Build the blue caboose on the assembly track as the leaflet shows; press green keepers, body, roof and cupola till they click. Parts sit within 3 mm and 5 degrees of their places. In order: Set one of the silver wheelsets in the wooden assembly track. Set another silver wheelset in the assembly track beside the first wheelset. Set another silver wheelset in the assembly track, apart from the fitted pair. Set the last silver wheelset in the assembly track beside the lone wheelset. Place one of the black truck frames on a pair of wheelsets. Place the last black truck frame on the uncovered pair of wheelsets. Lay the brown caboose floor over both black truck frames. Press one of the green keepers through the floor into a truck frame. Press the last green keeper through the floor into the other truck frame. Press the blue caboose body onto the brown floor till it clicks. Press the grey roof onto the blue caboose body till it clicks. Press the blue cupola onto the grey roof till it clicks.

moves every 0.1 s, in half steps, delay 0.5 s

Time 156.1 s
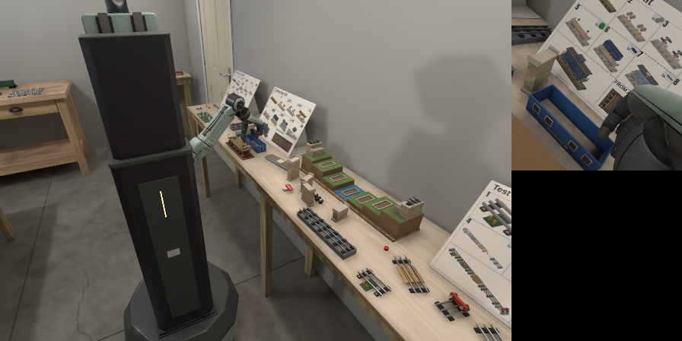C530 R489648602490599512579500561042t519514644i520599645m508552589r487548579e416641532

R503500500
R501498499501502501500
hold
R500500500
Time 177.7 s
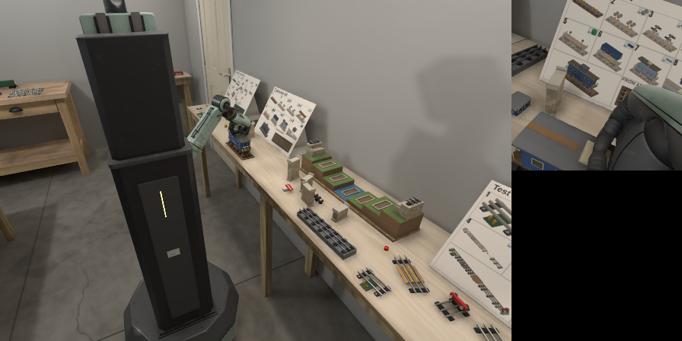C530 R472647611484595528589501545000t525546624i526561625m508552579r487550571e406644530

R504488507t498501501i499504501m500500502r500500503
R502476504t499491504i498514503m500497505r500499506
R499470501t499486501i497521503m500499511r501497510
R499474501t499485502i497518502m500500510r500497508
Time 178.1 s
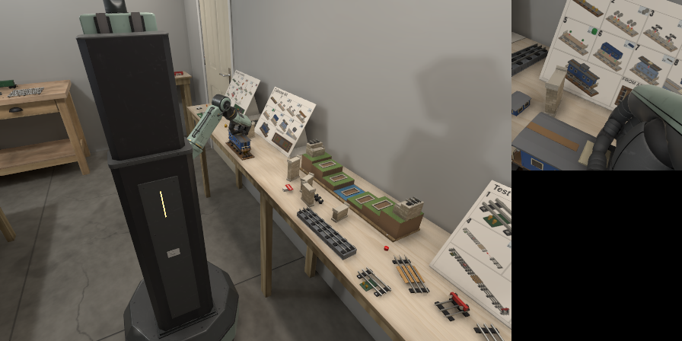C530 R473646612484595527589503545000t525545624i526561626m508553577r487551568e408643532

R500486503t500489501m500501507r500499506
R501496501t500494501m500501504r500500503
Ri500501500
hold
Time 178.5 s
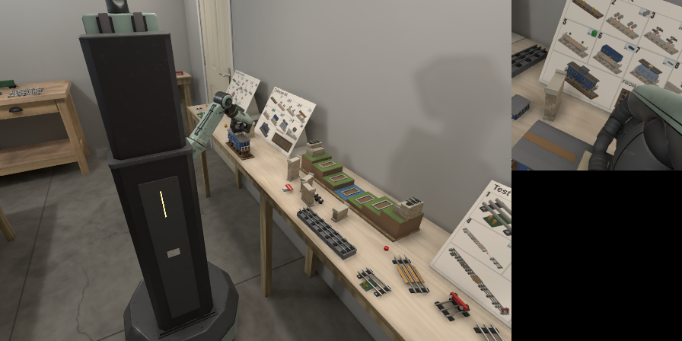C530 R474643613483595526589504545000t523543628i524570629m508552580r486551572e410642534

hold
Rt500497505i499504507
Rt500487515i497517516
Rt500474520i497531518
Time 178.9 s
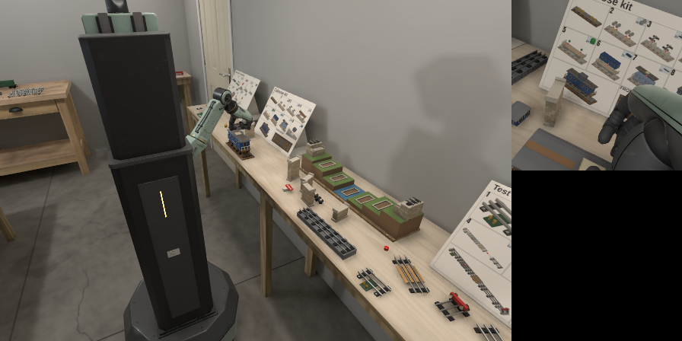C530 R474640613483595526589504545020t523529629i523584630m508552589r486549579e411641535

Rt499466514i499531511
Rt498471504i500522501
Rt497484499
Ri500503499
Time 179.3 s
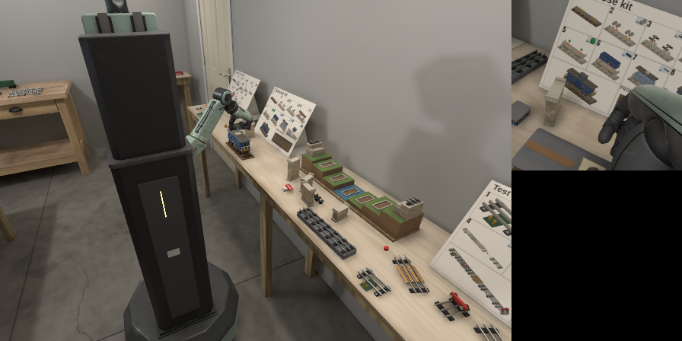C530 R474640613483595526589504545024t523527631i522587635m508553590r487549580e411641535

hold
R499500501500502500500t500502501i500499500
R496496510500508500500t500505501i500494501
R491492519503516500500t500509501i500490501
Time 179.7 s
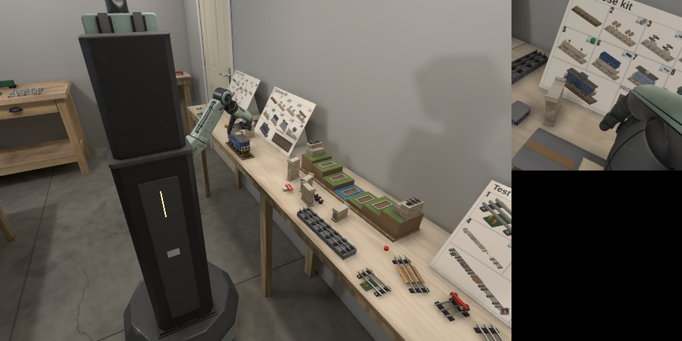C530 R474640613483595526589504545077t521491648i520622649m508553590r487549580e411641535

R488488527503524500500t500511501i500493499
R485484533503530500500t500509500
R484482537506532500500t500506499i500495499
R484482540506534500500t500504499i500493500
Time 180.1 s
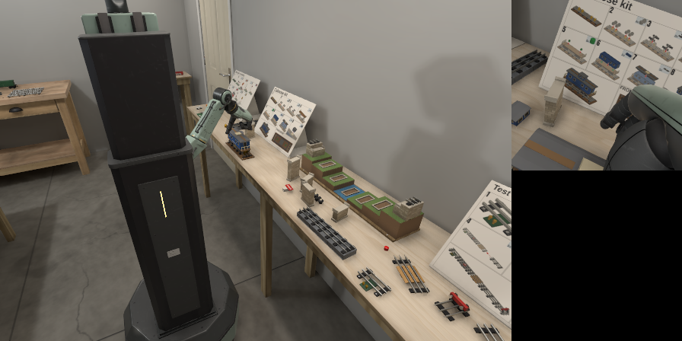C530 R474640614483595527590504543079t519488648i520620650m508553590r487549580e411641536

R484484540504536501500t500507500i500490500
R483486542503536500500t500509500i500489500
R483490542504536498500t500510500i500489500
R481494540504534498500t500509500i500495500
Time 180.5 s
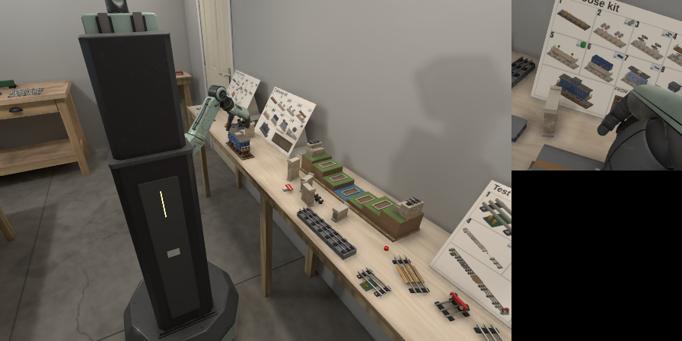C530 R471636621490594533598503522060t520501649i520609650m508553590r487549580e409640541

R481496540504534498500t500509500i500495500
R483498542504536498500t500499500i500498500
R483500542506536497500t500504499i500490499m500500498r500500498
R483502542503534497500t500500499i500499500m499500500r500499500
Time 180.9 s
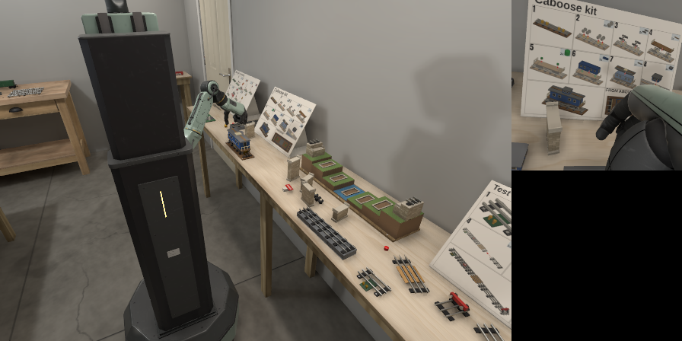C530 R468633631500593537600503494045t520510649i520596650m508553590r487549580e407638550

R483502542503534497500t500505500
R482502543503536497500t500503500m500500501r500500501
R482510543503536497500
R482518543504534496500
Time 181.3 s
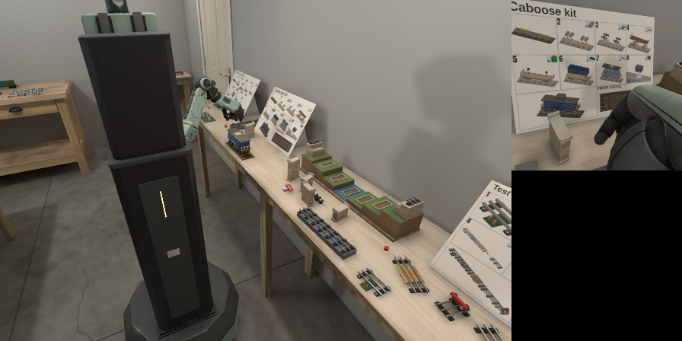C530 R465633639510591539595502470037t520516649i520592650m508553590r487549580e404634559

R483528542504534496500
R484536543504534498500
R484540540504532498500
R486538536503530497500
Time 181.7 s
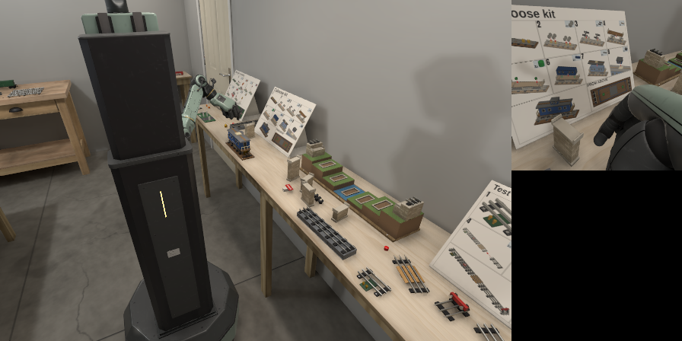C530 R461633648523590537584501445033t519520649i520591650m508553590r487548580e402627571

R488534533501526499500
R488530530501522499500
R488530527501520499500
R491526524501518499500
